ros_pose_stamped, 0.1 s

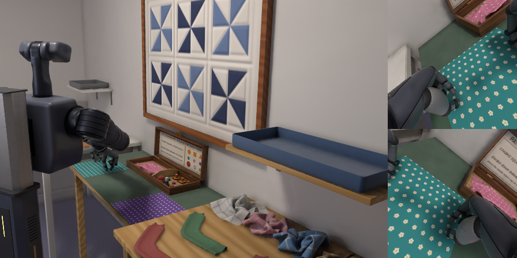R 590 144 16, -1 12 -99, 91 -42 -6, 3, tips 15 33 124, 16 60 125, 6 44 74, -10 40 66, -22 39 59. L 681 305 15, -12 -5 -99, -82 57 7, 2, tips 15 -34 124, 16 -58 125, 7 -44 74, -10 -40 66, -22 -39 60. Base. Camera -956 -1141 705, 87 43 -23, 44 -90 1
right_pose: {position: {x: 0.5902, y: 0.1436, z: 0.0160}, orientation: {x: -0.842, y: -0.536, z: -0.027, w: 0.055}}
right_gripper: {position: 0.0032}
right_thumb: {thumb_x: 0.0146, thumb_y: 0.0335, thumb_z: 0.1241}
right_index: {index_x: 0.0156, index_y: 0.0598, index_z: 0.1251}
right_middle: {middle_x: 0.0061, middle_y: 0.0437, middle_z: 0.0742}
right_ring: {ring_x: -0.0098, ring_y: 0.0399, ring_z: 0.0658}
right_little: {little_x: -0.0216, little_y: 0.0393, little_z: 0.0591}
left_pose: {position: {x: 0.6813, y: 0.3052, z: 0.0146}, orientation: {x: 0.465, y: -0.883, z: -0.004, w: 0.064}}
left_gripper: {position: 0.0024}
left_thumb: {thumb_x: 0.0151, thumb_y: -0.0336, thumb_z: 0.1243}
left_index: {index_x: 0.0159, index_y: -0.0581, index_z: 0.1245}
left_middle: {middle_x: 0.0066, middle_y: -0.0439, middle_z: 0.0744}
left_ring: {ring_x: -0.0101, ring_y: -0.0403, ring_z: 0.0663}
left_little: {little_x: -0.0216, little_y: -0.0393, little_z: 0.0596}
base: {forward: 0.0000, left: 0.0000, turn_left: 0.000}

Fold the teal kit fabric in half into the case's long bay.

right_pose: {position: {x: 0.5902, y: 0.1446, z: 0.0138}, orientation: {x: -0.842, y: -0.536, z: -0.028, w: 0.055}}
right_gripper: {position: 0.0034}
right_thumb: {thumb_x: 0.0154, thumb_y: 0.0339, thumb_z: 0.1238}
right_index: {index_x: 0.0152, index_y: 0.0601, index_z: 0.1248}
right_middle: {middle_x: 0.0061, middle_y: 0.0436, middle_z: 0.0742}
right_ring: {ring_x: -0.0099, ring_y: 0.0399, ring_z: 0.0659}
right_little: {little_x: -0.0214, little_y: 0.0393, little_z: 0.0591}
left_pose: {position: {x: 0.6808, y: 0.3062, z: 0.0093}, orientation: {x: 0.465, y: -0.883, z: -0.005, w: 0.064}}
left_gripper: {position: 0.0034}
left_thumb: {thumb_x: 0.0150, thumb_y: -0.0339, thumb_z: 0.1242}
left_index: {index_x: 0.0154, index_y: -0.0602, index_z: 0.1251}
left_middle: {middle_x: 0.0066, middle_y: -0.0438, middle_z: 0.0744}
left_ring: {ring_x: -0.0102, ring_y: -0.0403, ring_z: 0.0664}
left_little: {little_x: -0.0213, little_y: -0.0395, little_z: 0.0593}
